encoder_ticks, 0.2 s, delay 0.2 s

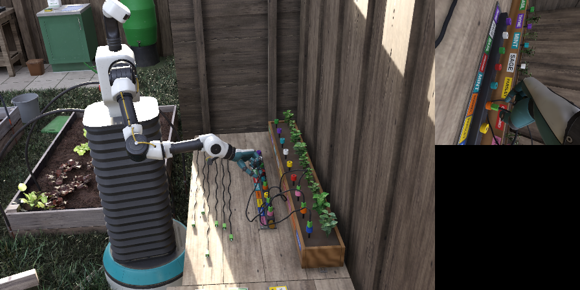R joints 0 49 93 40 -33 -53, 517 -542 100, 51 -57 -64, 74 67 0, 11, tips 15 28 124, 15 65 125, 7 43 73, -10 41 63, -21 39 59. Torso joints 420. Base. Camera 118 -2049 1066, 14 87 -47, 98 -19 -6
2048,2601,3101,2498,1675,1444,11,15,28,124,15,65,125,7,43,73,-10,41,63,-21,39,59,420,0,0,2048

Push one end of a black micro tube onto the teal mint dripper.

1904,2722,3316,2293,1588,1902,11,15,28,124,15,65,125,6,43,74,-10,41,66,-21,39,59,420,0,0,2048
